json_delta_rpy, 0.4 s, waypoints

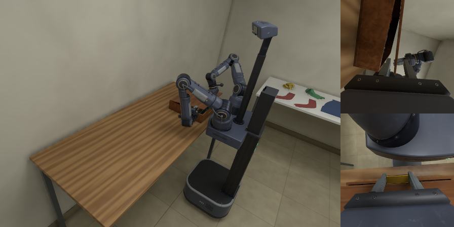R 232 -136 144, -43 0 -90, -1 100 0, 60. L 301 97 135, 18 -98 -4, 18 0 98, 36. Base. Camera -248 1440 1006, 42 -72 -55, -82 -56 11

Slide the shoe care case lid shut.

{"right": {"position": {"x": 0.1, "y": -0.1, "z": 0.7}, "grip": 0.50}, "left": {"position": {"x": 9.0, "y": 47.9, "z": 2.9}, "rotation": {"roll": 0.1, "pitch": -0.2, "yaw": 0.0}, "grip": 0.42}, "base": {"forward": 0.0, "left": -0.1, "turn_left": 0.0}}
